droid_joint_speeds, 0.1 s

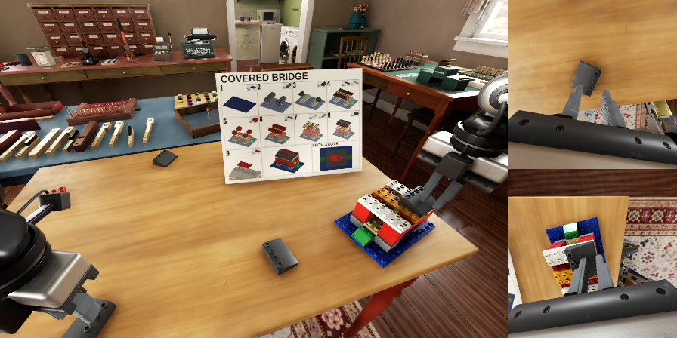R joints 93 99 -85 118 -86 97 -85, 302 -444 106, 1 0 -100, -97 -24 -1, 15. L joints 78 57 -76 138 -92 97 58, 296 185 71, 1 0 -100, -36 -93 0, 33. Torso joints 300. Base. Camera 123 -24 406, 76 -22 -62, -28 -96 0

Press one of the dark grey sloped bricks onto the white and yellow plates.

[0.07, -0.09, 0.18, 0.11, 0.13, 0.20, 0.60, 0.87, -0.01, -0.01, -0.01, 0.00, -0.02, 0.00, -0.04, 0.74, 0.000, 0.000, 0.000, 0.00]
